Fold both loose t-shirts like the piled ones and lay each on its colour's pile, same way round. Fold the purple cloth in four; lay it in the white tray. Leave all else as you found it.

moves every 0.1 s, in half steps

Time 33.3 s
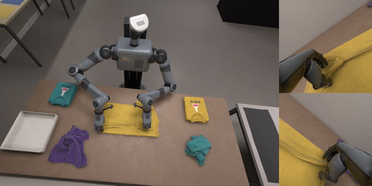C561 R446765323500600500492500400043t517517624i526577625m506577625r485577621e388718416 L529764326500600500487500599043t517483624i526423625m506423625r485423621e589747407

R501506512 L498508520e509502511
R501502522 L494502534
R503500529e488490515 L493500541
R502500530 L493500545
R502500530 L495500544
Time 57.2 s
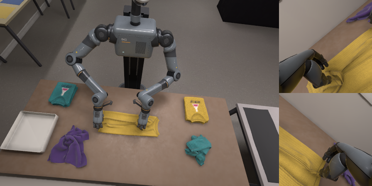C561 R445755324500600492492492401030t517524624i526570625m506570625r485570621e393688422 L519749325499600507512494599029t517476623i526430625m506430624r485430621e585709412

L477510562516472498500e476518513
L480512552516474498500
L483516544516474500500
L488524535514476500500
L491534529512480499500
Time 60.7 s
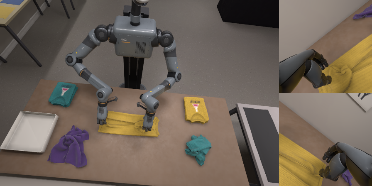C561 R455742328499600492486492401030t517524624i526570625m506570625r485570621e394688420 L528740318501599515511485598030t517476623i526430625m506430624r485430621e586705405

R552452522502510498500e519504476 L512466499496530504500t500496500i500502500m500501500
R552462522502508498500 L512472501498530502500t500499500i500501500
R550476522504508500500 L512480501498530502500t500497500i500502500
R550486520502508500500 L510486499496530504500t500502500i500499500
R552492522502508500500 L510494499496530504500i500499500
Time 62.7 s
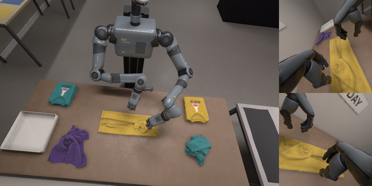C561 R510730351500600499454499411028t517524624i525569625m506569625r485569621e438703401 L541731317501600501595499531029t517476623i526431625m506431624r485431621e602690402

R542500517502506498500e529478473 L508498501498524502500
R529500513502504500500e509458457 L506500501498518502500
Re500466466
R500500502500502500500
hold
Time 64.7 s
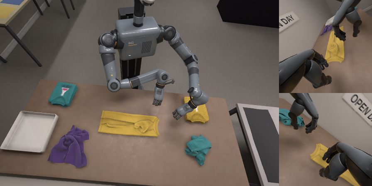C561 R557730363500600500485500401028t517524624i525569625m506569625r485569621e472697374 L594730338500600500585500552029t517476623i526431625m506431624r485431621e619689436

B504500578
B504500580
R500500502500498500500 B504500583
B504500584
B504500586
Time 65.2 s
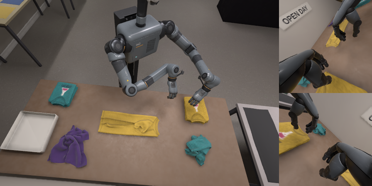C561 R585730381500600500515500401028t517524624i525569625m506569625r485569621e501697366 L628730368500600499566500575029t517476623i526431625m506431624r485431621e623689470

B504501587
B505501587
B505501586
B504500585
B504501583
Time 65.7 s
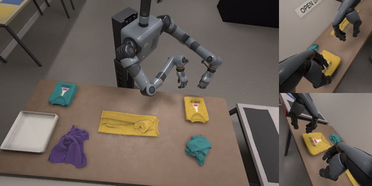C561 R607730406500600500543500410028t517524624i525569625m506569625r485569621e533697368 L652730405500600499542501591029t517476623i526431625m506431624r485431621e616689505

B504501581
B504500578
R500500500 B504500574
B504500569
B503500565
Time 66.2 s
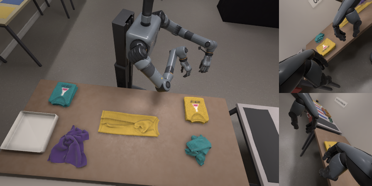C561 R620730436500600500567500426028t517524624i525569625m506569625r485569621e560697378 L663730448500600499514501599029t517476623i526431625m506431624r485431621e601689533

B503500560
B503500555
L498500498 B502500549
R500500498 B502500543
B502500536
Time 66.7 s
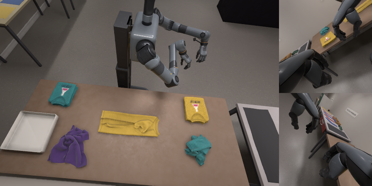C561 R624730460500600500582500443028t517524624i525569625m506569625r485569621e576697389 L663730482500600499492501600029t517476623i526431625m506431624r485431621e586689549

L500498498 B502500530
B501500523
R500500498500502500500 L500500498 B501500516
R498500496 L500500496 B500500509
B501500503
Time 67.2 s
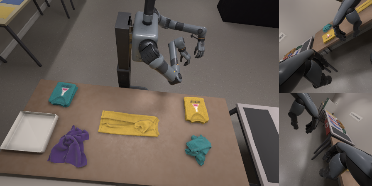C561 R624730469500600500586500449028t517524624i525569625m506569625r485569621e582697395 L662730494500600499484501599029t517476623i526431625m506431624r485431621e580689554

B507500500
B516500499
B525500499
B533500499
B542500500
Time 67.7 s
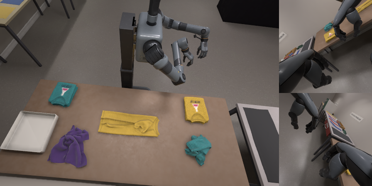C561 R634730468500600500586500448028t517524624i525569625m506569625r485569621e592697394 L671730493501600500484501599029t517476623i526431625m506431624r485431621e590689554

B549500500
B555500500
B560500500
B564500500
B566500500
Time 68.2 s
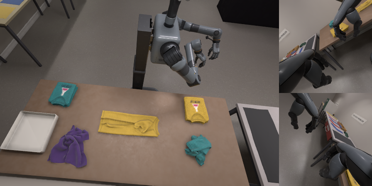C561 R660730466500600500586500448028t517524624i525569625m506569625r485569621e622697392 L698730491501600500484500599029t517476623i526431625m506431624r485431621e620689551

B568500500
B568500500
B567500500
B564500500
B560500500
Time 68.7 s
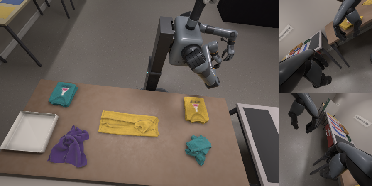C561 R697730464500600500586500448028t517524624i525569625m506569625r485569621e658697389 L734730489500600500484500599029t517476623i526431625m506431624r485431621e656689549

B555500500
B549500500
B542500500
B534500500
B525500500
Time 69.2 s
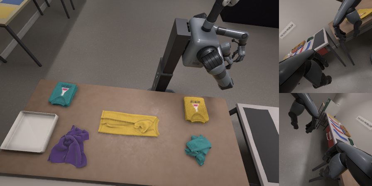C561 R725730462500600500586500448028t517524624i525569625m506569625r485569621e683697387 L763731487500600500484500599029t517476623i526431625m506431624r485431621e681689547

B516500500
hold
B501500498
B500500494
B501500488
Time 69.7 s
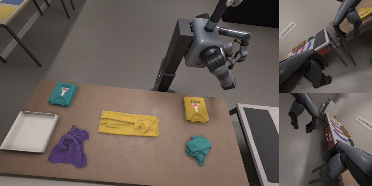C561 R729730461500600500585500448028t517524624i525569625m506569625r485569621e687697387 L766730486501600500485501599029t517476623i526431625m506431624r485431621e685689546

B501500482
B501500477
L500500498 B501500472
R498498498 B501500467
L498498498 B502500463
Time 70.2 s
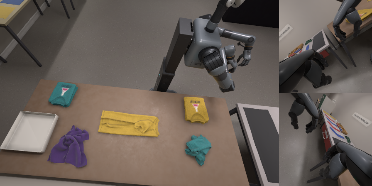C561 R730730452500600500581500442028t517524624i525569625m506569625r485569621e681697381 L770730474500600500492501600029t517476623i526431625m506431624r485431621e694689540

B502500459
B502500455
L500500498 B503500450
B503500446
B503500442
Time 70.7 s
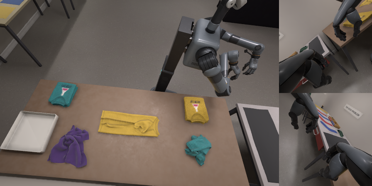C561 R730730430500600500569500427028t517524624i525569625m506569625r485569621e669697370 L772730444500600499511501599029t517476623i526431625m506431624r485431621e710689524

B503500438
L498500498500502500500 B503500434
R500500498 B503500431
B504500428
B504500425
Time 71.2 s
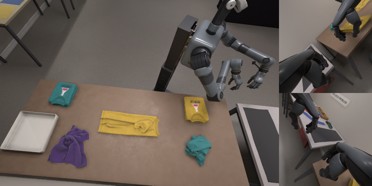C561 R723730403500600500549500413028t517524624i525569625m506569625r485569621e649697359 L767730406500600499536501593029t517476623i526431625m506431624r485431621e727689499

R498500500 B504500422
B504500419
B504500418
B504500415
B505500414
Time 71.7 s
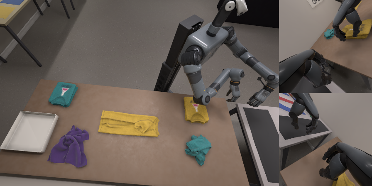C561 R705730373500600500521500402028t517524624i525569625m506569625r485569621e622697353 L749730362500600500562501579029t517476623i526431625m506431624r485431621e738689463

B505500412
B505500412
B504500411
R498498500 B504500411
B505500411
